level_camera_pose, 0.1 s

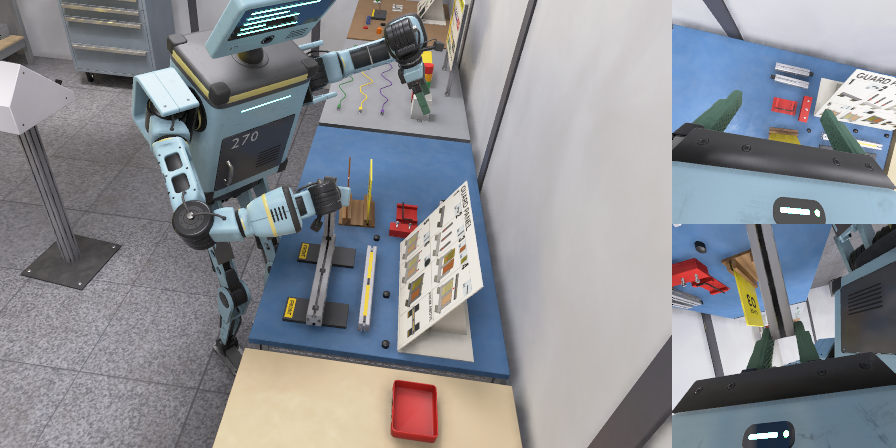R 38 814 1158, 9 50 86, -99 -1 11, 30. L 304 630 1385, 48 88 -2, -13 5 -99, 110. Base. Camera 1043, 4 63 78, 100 -6 0
R510704539509550586401499511030 L576658596548588498487505401110 B500500500

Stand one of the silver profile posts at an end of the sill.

R510705539509550586401499511000
